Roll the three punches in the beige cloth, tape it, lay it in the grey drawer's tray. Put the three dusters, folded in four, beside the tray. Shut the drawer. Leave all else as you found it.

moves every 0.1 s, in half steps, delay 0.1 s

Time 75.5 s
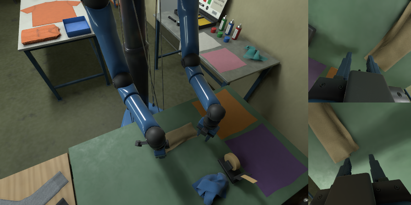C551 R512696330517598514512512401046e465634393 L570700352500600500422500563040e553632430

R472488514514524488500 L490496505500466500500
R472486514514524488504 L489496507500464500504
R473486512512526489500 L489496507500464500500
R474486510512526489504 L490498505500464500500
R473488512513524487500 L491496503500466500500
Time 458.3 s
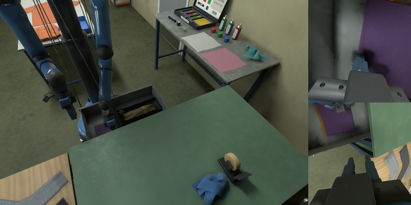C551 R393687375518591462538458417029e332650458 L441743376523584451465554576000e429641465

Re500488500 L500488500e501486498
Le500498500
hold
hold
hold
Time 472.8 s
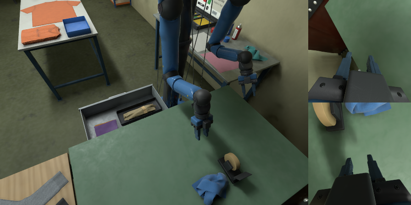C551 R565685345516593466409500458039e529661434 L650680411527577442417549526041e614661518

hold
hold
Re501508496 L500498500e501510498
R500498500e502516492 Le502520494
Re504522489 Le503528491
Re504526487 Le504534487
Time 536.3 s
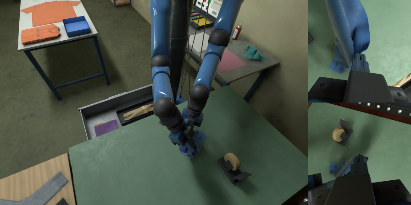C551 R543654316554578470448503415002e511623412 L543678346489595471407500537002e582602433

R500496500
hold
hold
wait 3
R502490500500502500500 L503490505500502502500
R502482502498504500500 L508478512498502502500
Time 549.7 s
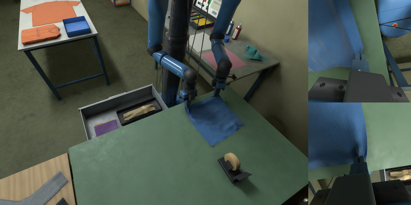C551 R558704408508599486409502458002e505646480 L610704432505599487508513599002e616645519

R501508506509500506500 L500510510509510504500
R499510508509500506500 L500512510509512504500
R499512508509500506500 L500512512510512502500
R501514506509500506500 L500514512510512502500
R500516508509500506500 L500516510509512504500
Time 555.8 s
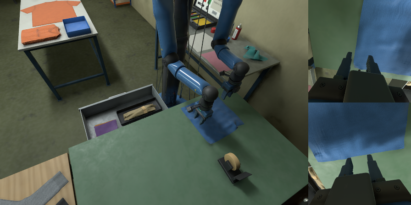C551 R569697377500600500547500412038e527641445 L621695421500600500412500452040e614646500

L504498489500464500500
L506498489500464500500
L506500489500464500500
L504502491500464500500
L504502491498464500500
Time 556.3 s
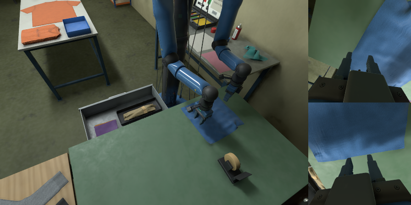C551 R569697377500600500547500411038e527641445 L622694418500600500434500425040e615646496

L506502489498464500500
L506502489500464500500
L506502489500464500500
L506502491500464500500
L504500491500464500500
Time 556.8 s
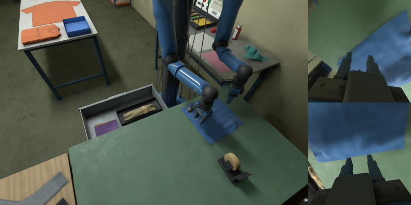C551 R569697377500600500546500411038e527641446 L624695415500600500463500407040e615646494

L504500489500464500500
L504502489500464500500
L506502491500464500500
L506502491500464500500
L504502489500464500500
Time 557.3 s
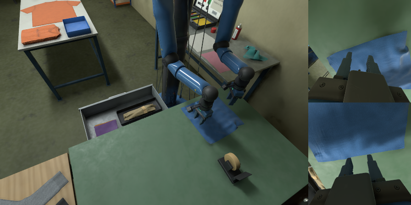C551 R569697377500600500546500411038e527641446 L625696412500600500497500400040e616645491

L504500489500464500500
L506500489500464500500
L506502491500464500500
L504502491498464500500
L503502493498472500500
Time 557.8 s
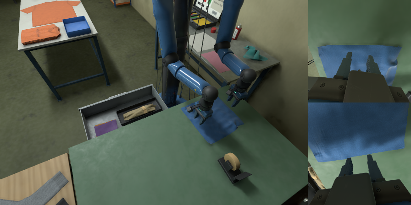C551 R569697377500600500546500411038e527641445 L627696409500600500532500405040e616645488

L503500494500480500500
hold
L500500500500496500500
hold
L500500500
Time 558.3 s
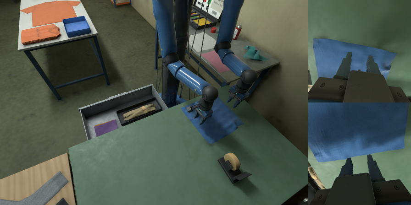C551 R569697377500600500546500411038e527641445 L627697408500600500547500412040e616645486

R500500500 L500500500
R500506500 L500504502
R500512500500498500500 L498512502
R500520502 L495520503
R500526502500498500500 L495526503500498500500
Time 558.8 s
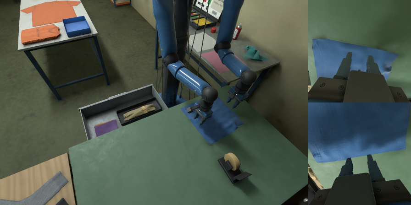C551 R569699377500600500547500412038e527641445 L627699408500600500547500412040e616645487

R500528502 L495530505
R502528500500498500500 L495528503500498500500
R500528500 L493528503500496500500
R500526502500498498500 L493526503
R500522500 L495522503
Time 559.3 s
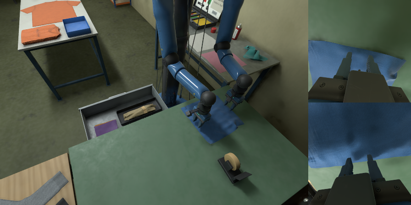C551 R569707377500600500549500413038e528640445 L625707409500600500549500413040e616645488

R500516502500498500500 L497516504
R500506500
L500502502
R500500500
hold
hold
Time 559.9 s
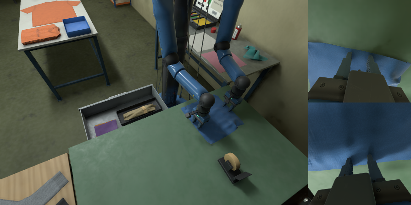C551 R569710377500600500550500413038e528640445 L625710409500600500549500413040e616645488

hold
L500500500
R500502500 L500502500
R500506500 L500504500
R500506500
R500506500
L500504500
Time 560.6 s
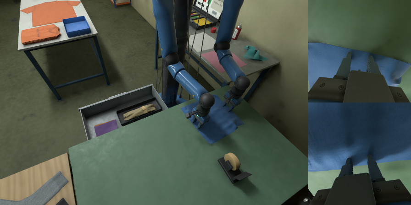C551 R569710377500600500550500413038e528640445 L625710409500600500549500413040e616645488

R500508500500500500496 L500504498500500500494
L500504500
hold
R500506500
hold
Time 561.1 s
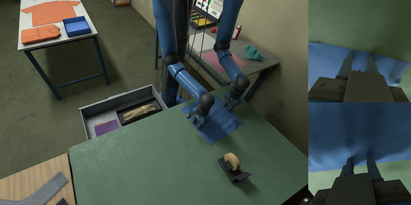C551 R569710377500600500550500413035e528640445 L625710409500600500549500413034e616645488

L500506498
R500508502500500500494 L500506500500500500496
L500504500
hold
hold
R500506500500500500496 L500506500500500502494
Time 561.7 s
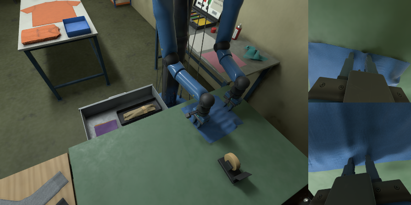C551 R569710377500600500550500413029e528640445 L625710409500600500549500413030e616645488

hold
R500508500 L500504500
hold
R500508500500500500494 L500504500500500500496
L500506500
R500506500
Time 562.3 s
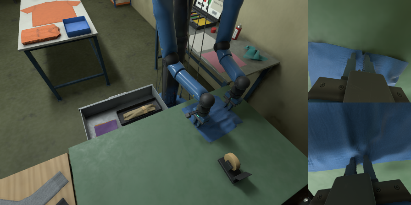C551 R569710377500600499550500413020e528640445 L625710409500600500549500413021e616645488

hold
R500508500502500498495 L500504500500500500494
hold
R498508500500500500500
R498506500 L500506500
R500506500500500500495 L500506500502500500496
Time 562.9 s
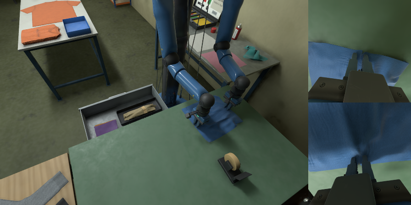C551 R569710377500600500550500413016e528640445 L625710409500600499549500413015e616645489

hold
hold
L500504500
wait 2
R498506500500500500494 L500504500500500500494
R498506500500500500494 L500504500500500500494
R500506500500500500494 L500504500500500500494
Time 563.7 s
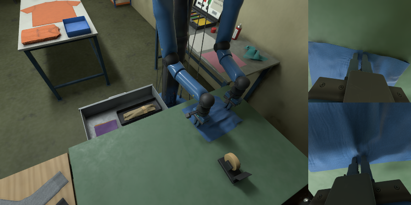C551 R569710377500600500550499413011e528640445 L625710409500600500549500413011e616645488

R500506500500500500495
hold
hold
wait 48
R500500498
hold
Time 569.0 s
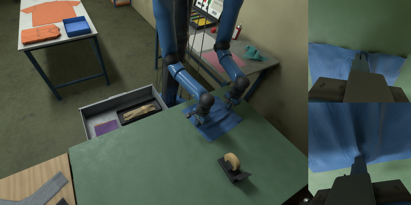C551 R569710377500600500550499413000e528640445 L625710409500600500549500413003e616645488

hold
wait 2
R500504502500500500510
R500506502500500500520
hold
R498506502502500502530
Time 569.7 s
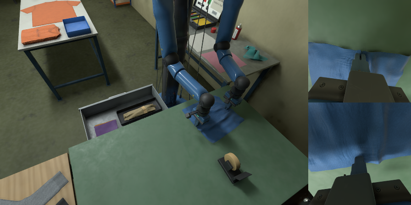C551 R569710377501600499550499413000e528640445 L625710409500600500549500413003e616645488

hold
R500506502502500500521
hold
hold
hold
R498506502502500500504
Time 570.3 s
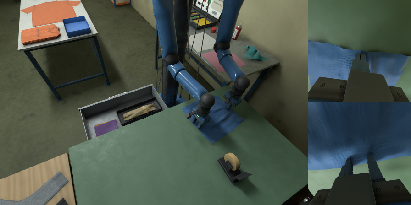C551 R569710377500600500550500413039e528640445 L625710409500600500549500413003e616645488

R498502502
R498498500500500500503
R494498497
R493498495
R494502497
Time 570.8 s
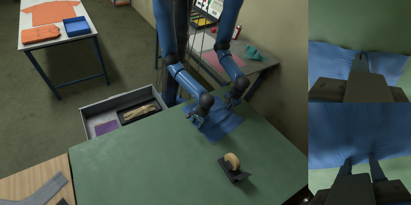C551 R568710377500600500550500413045e528640445 L625710409500600500549500413003e616645488

R498504500
hold
hold
R500504500
hold
R500506500
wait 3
R500506500500500500494
hold
hold
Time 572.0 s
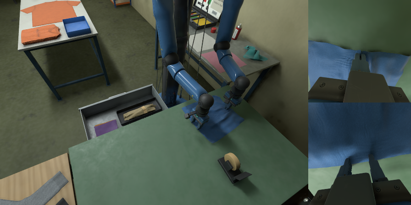C551 R568710377500600500550500413045e527640445 L625710409500600500549500413003e616645488

hold
hold
hold
R500504500500500502496
hold
R500506500
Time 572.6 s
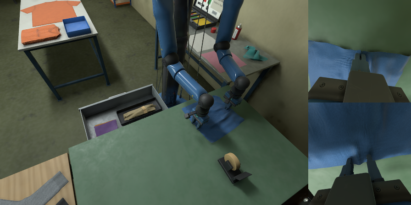C551 R568710377500600500550500413036e527640445 L625710409500600500549500413003e616645488

hold
R500506500502500500495
hold
hold
R500504502500500500500
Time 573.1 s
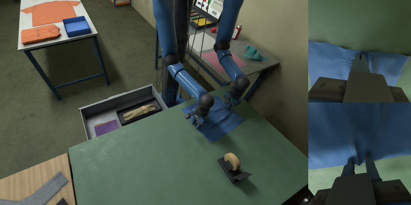C551 R568710377500600500550501413031e528640444 L625710409500600500549500413003e616645488

R500504500500500500497
R500506500
hold
hold
R500506500500500500495
hold
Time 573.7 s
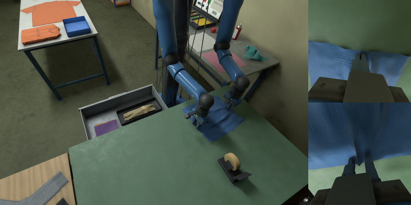C551 R568710377500600500550500413023e528640444 L625710409500600500549500413003e616645488

hold
hold
R500506500502500500495
hold
hold
hold
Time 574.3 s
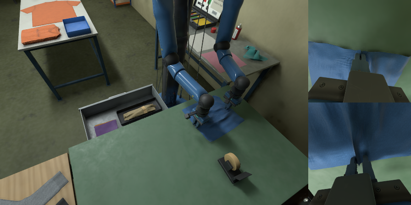C551 R568710377500600501550501413018e528640444 L625710409500600500549500413003e616645488

R500504502500500500496
hold
R500506500
hold
R500506500500500502496
hold
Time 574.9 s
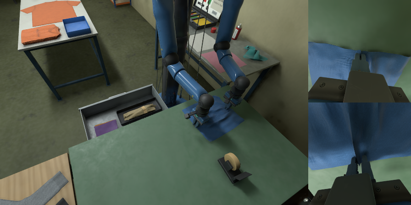C551 R568710377500600500550500413014e528640444 L625710409500600500549500413003e616645488

hold
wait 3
R498506502500500500495
R498506502500500500495
R500506500502500500495
hold
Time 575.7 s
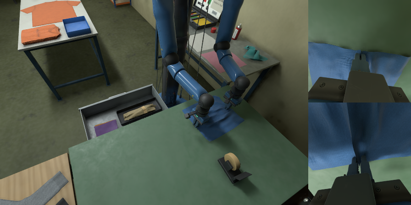C551 R568710377500600500550500413011e527640445 L625710409500600500549500413003e616645488

R500506500500500500500
hold
hold
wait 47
R500500500 L502496500
R498490500 L502488500
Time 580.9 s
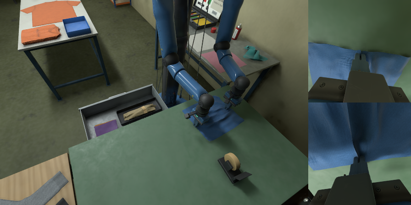C551 R568710377500600500550500413003e528640444 L625710409500600500549500413003e616645488

R500478500 L500476500
R500468500 L500468500
R500464500 L500464502498498500500
R498464502498500500500 L500464502
R498464502496500497500 L500466502498500500500
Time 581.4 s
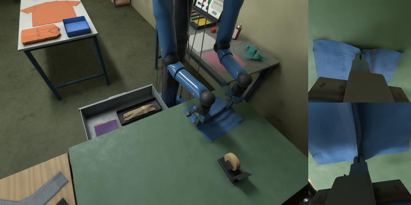C551 R568704377500600500550500413003e527641445 L625704409500600499550499413002e616645489

R500466500 L500466500
R500464498498500500500 L502464500498500498500
R500464498496500499500 L502464498496500497500
R500466500496500497500 L500466500496500497500
R500466502 L500466502496500497500
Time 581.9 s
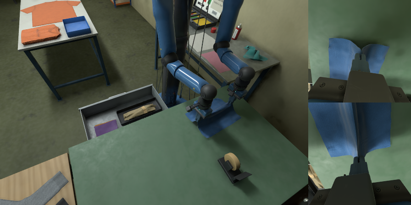C551 R568694377501600497550497413003e526641447 L625694409501600497550497414002e616645490

R498464502496500497500 L500464500
R498464500494502497500 L500464498496502497500
R498466502496502499500 L501466496494504497500
R498466502496502499500 L501466496494502497500
R497466504494502497500 L501466496494502497500
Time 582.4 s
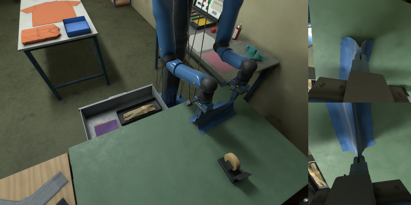C551 R567684377504600493549493413003e525642448 L625684409504600493549492413002e615645490

R495466503494502497500 L500464498494502497500
R496464501494504497500 L500464498496502497500
R496464501494504497500 L500464498496502497500
R498466502494502497500 L501466496494504497500
R498468502496502497500 L501468496494504497500
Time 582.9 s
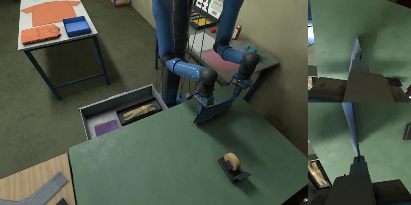C551 R566675377506599488546486412003e524642450 L625674408506599488547487413002e615645489

R498472502496502497500 L498474498496502497500
R498480502 L498480500
R498490502 L500488500498500500500
hold
hold
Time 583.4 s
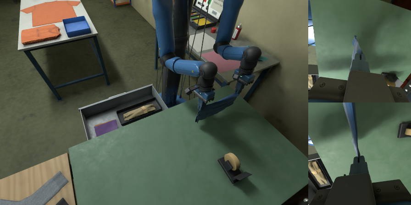C551 R566668378508599485545483412003e524642450 L625668408507599485545483412002e615645488

hold
hold
hold
hold
hold
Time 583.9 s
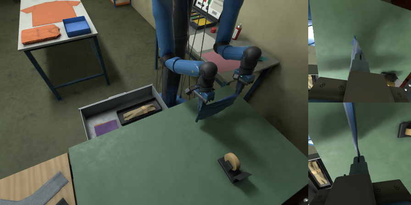C551 R566668378508599485545483412003e524642450 L625668407507598484545483412002e615645488

hold
hold
hold
hold
R493500505498506500500 L497500493500506498500
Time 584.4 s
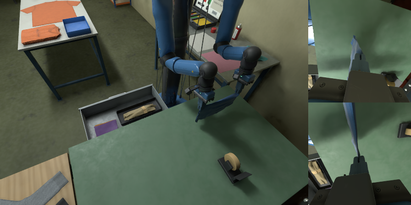C551 R566668378508599485545483412003e524642450 L625668408507598484545483412002e615645488

R486500510498512500500 L494500487500512498500
R479500516498518498500 L492502478500518498500
R474500521500522498500 L489502471498522498500
R471502525500524498500 L488502469498524498500
R471502525498526498500 L488500469498526498500
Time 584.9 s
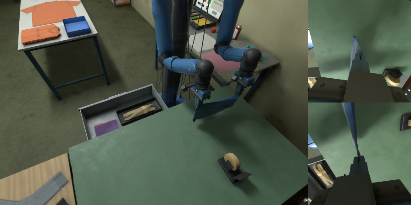C551 R562669381507598484533482407003e521644454 L624669403507598483533482407002e615644485

R471504525498526498500 L487500471498526498500
R471502525501524496500 L485502471500524498500
R471502523501524496500 L482502468501524496500
R471502523500526498500 L475502469499526496500
R471502525500526498500 L471500468498526498500
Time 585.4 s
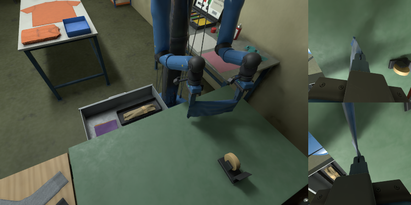C551 R554669388506598481509481402003e516646463 L619669394505598482510481402002e615643479

R473500525501524496500 L471500468498524498500
R473502525501524496500 L471500468500524498500
R473502525499524496500 L469502470500524498500
R471502525499524496500 L467500469498524498500
R471502525501526496500 L463500471498526498500
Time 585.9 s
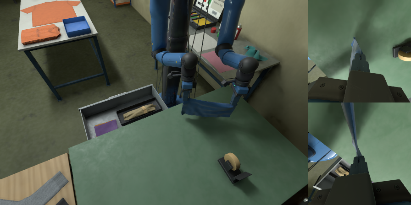C551 R546670395505598480485481403003e511646471 L611670386503598481486481403002e613640472

R473502525500526498500 L459500470501526496500
R473502525500524498500 L455502471501524496500
R473500523501524496500 L453502471498524498500
R473502525501524496500 L452502473500524498500
R473502525500524498500 L452500473500524498500
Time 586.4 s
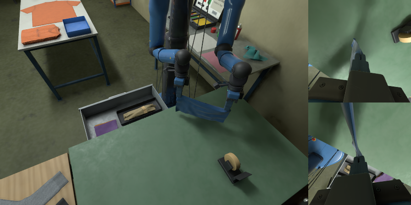C551 R539670401503598479462482409003e507646480 L600670378501598480463482409002e609637465

R475502524500526498500 L453500471498526498500
R478502518500524500500 L452502473500526498500
R481502517500524500500 L450502472500524500500
R483502517500524500500 L448502474500522502500
R483504517500524500500 L450502474500524500500
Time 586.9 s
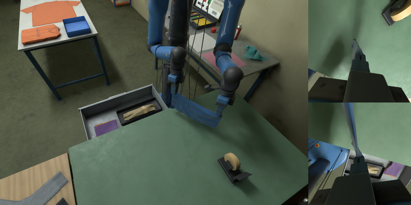C551 R532671407500598479442483421003e505645488 L586671370499598480442483420002e604633457

R484504517500524500500 L450502474498524500500
R483502517500524500500 L448502474498524500500
R485502513500522500500 L448502476500524500500
R488504508500522500500 L450502474500524502500
R491506506502524500500 L450504474500522502500
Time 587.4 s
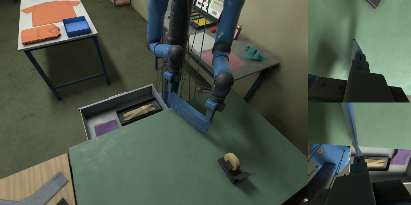C551 R528672412495598479425483436003e503644493 L572672363494598481426483435002e598627450

R491506506502524500500 L448504476500522500500
R491506506500522500500 L448504476500522500500
R493506507500522500500 L449504478498522500500
R497508507500520502500 L457506482498520502500
R502512509497516504500 L470512488497518504500
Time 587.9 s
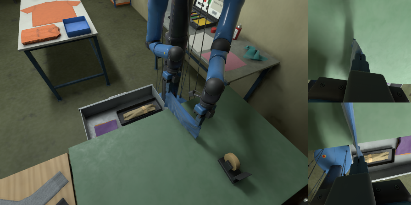C551 R525674413491598482413483454003e502643494 L558674356490598483414483453002e591617441

R516522513497510506500 L498522500497512506500
R532532516497504506500 L526532511497504507500
R537536517496502509500 L537536517496500509500
R537536519494502511500 L539536518494500511500
R537534519494502511500 L537536517493502513500
